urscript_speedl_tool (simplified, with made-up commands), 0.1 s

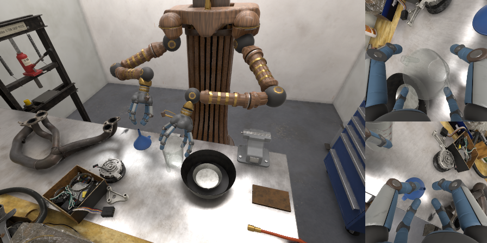R -305 689 843, -23 79 -57, -93 0 38, 50, tips 0 -35 178, 35 0 179, 0 35 179, -35 0 179. L -97 730 674, -40 77 -49, -77 0 64, 164, tips 0 92 179, 91 0 179, 0 -91 179, -91 0 179. Camera 856, -4 64 77, 100 7 0

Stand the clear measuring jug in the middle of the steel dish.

right: speedl(in_tool([0.000, 0.000, 0.000, 0.00, 0.00, 0.00]), a=5)
right: rq_move(190)
right: set_thumb([0.000, 0.000, 0.000])
right: set_index([0.000, 0.000, 0.000])
right: set_middle([0.000, 0.000, 0.000])
right: set_ring([0.000, 0.000, 0.000])
left: speedl(in_tool([-0.001, 0.000, 0.009, 0.00, 0.00, 0.00]), a=5)
left: rq_move(41)
left: set_thumb([0.000, 0.000, 0.000])
left: set_index([0.000, 0.000, 0.000])
left: set_middle([0.000, 0.000, 0.000])
left: set_ring([0.000, 0.000, 0.000])
